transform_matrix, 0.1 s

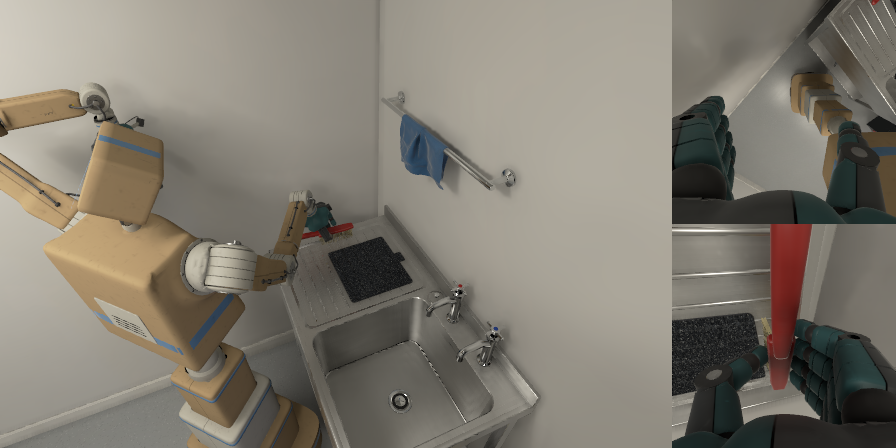R 693 -120 1001, 41 -11 -90, 69 69 23, 30, tips 0 -35 180, 43 21 183, 14 21 183, -14 21 183, -43 21 183. L 281 340 1447, 0 0 -100, 0 -100 0, 156, tips 0 97 180, 43 -93 183, 14 -93 183, -14 -93 183, -43 -93 183. Camera -364 -722 2098, 67 35 -66, 41 -91 -7
right matrix: -0.598 0.688 0.411 0.693 0.716 0.689 -0.112 -0.120 -0.360 0.227 -0.905 1.001; gripper: 0.030; thumb: 0.000 -0.035 0.180; index: 0.043 0.021 0.183; middle: 0.014 0.021 0.183; ring: -0.014 0.021 0.183; little: -0.043 0.021 0.183
left matrix: 1.000 -0.001 -0.004 0.281 -0.001 -1.000 0.000 0.340 -0.004 0.000 -1.000 1.447; gripper: 0.156; thumb: 0.000 0.097 0.180; index: 0.043 -0.093 0.183; middle: 0.014 -0.093 0.183; ring: -0.014 -0.093 0.183; little: -0.043 -0.093 0.183

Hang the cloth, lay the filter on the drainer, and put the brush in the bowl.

right matrix: -0.603 0.700 0.382 0.665 0.717 0.685 -0.125 -0.163 -0.349 0.199 -0.916 1.006; gripper: 0.015; thumb: 0.000 -0.012 0.173; index: 0.043 0.011 0.180; middle: 0.014 0.011 0.180; ring: -0.014 0.011 0.180; little: -0.043 0.011 0.180
left matrix: 1.000 -0.001 -0.002 0.281 -0.001 -1.000 0.001 0.340 -0.002 -0.001 -1.000 1.447
